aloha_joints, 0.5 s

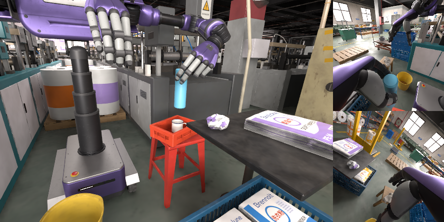R joints 92 4 -87 106 52 -99 97, 650 129 983, 0 0 -100, 100 0 0, 168, tips 26 -18 216, 37 182 218, 7 183 219, -22 184 213, -49 181 180. L joints 51 86 -64 107 133 -55 -30, 534 485 885, -36 -43 -83, -76 65 -1, 57, tips 27 -37 218, 41 -119 219, 11 -121 219, -18 -75 98, -39 -74 89. Torso joints 435. Camera 1311 -7 993, -84 44 -31, 45 89 2
[0.897, 1.507, -1.110, 1.863, 2.313, -0.956, -0.532, 0.34, 0.027, -0.037, 0.218, 0.041, -0.119, 0.219, 0.011, -0.121, 0.219, -0.018, -0.075, 0.098, -0.039, -0.074, 0.089, 1.610, 0.078, -1.518, 1.844, 0.915, -1.732, 1.693, 1.00, 0.026, -0.018, 0.216, 0.037, 0.182, 0.218, 0.007, 0.183, 0.219, -0.022, 0.184, 0.213, -0.049, 0.181, 0.180, 0.435]

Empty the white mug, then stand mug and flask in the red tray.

[0.747, 1.554, -1.180, 1.889, 2.384, -0.939, -0.822, 0.25, 0.030, -0.067, 0.212, 0.039, -0.104, 0.216, 0.011, -0.107, 0.215, -0.017, -0.075, 0.098, -0.038, -0.073, 0.089, 1.610, 0.078, -1.519, 1.844, 0.914, -1.732, 1.694, 1.00, 0.026, -0.018, 0.216, 0.037, 0.182, 0.218, 0.007, 0.183, 0.219, -0.022, 0.184, 0.213, -0.049, 0.181, 0.180, 0.435]
